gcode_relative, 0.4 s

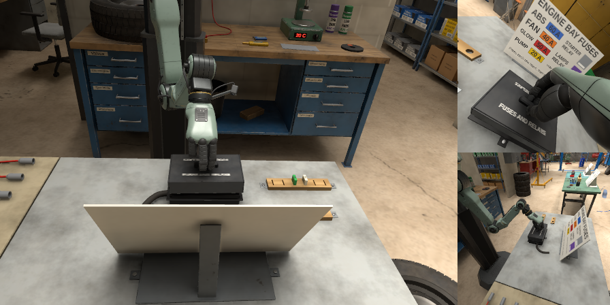R 553 215 113, 0 0 -100, 99 13 0, 9, tips 20 42 149, 31 70 150, 9 70 150, -13 51 67. Camera 1318 279 665, -83 0 -56, -5 100 7

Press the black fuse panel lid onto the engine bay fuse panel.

G91 G1 X-2.6 Y-0.5 Z-11.0 A-0.7 B-0.8 C0.0 S0.0
